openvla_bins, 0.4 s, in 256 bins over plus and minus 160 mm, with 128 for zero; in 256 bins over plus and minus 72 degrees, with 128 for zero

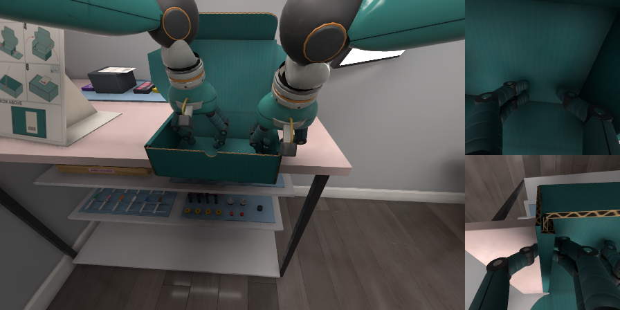R 86 -17 376, 2 46 89, -100 -6 5, 3, tips 0 -8 141, 12 12 144, -12 11 145. L -67 -36 418, 6 61 79, -100 -1 8, 42, tips 0 30 145, 12 -29 146, -12 -29 147. Base. Head 0 38. Camera 1049, 0 -79 -61

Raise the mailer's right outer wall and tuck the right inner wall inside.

128 128 128 128 128 128 0 128 128 128 128 128 128 128 128 128 128 128 128 128 128 128 114 128 128 128 128 127 127 128 128 128 128 128 128 128 128
